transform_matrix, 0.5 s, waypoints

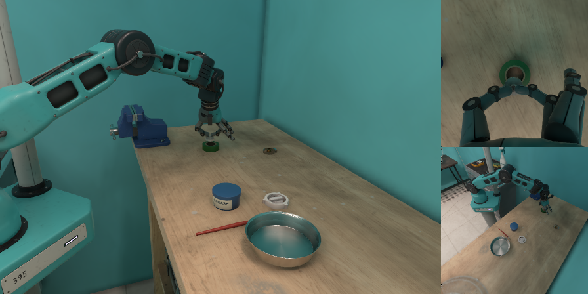R 201 671 54, -11 29 -95, 90 43 3, 3, tips 0 -11 108, 19 77 115, 0 7 110, -19 78 115. Camera 654 -275 432, -37 85 -37, 91 41 3
matrix: -0.415 0.903 -0.113 0.201 0.854 0.429 0.293 0.671 0.313 0.025 -0.949 0.054; gripper: 0.003; thumb: 0.000 -0.011 0.108; index: 0.019 0.077 0.115; middle: 0.000 0.007 0.110; ring: -0.019 0.078 0.115

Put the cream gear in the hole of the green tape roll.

matrix: -0.415 0.903 -0.113 0.200 0.854 0.429 0.294 0.683 0.314 0.025 -0.949 0.031; gripper: 0.000; thumb: 0.000 -0.008 0.107; index: 0.019 0.077 0.116; middle: 0.000 0.002 0.107; ring: -0.019 0.080 0.114
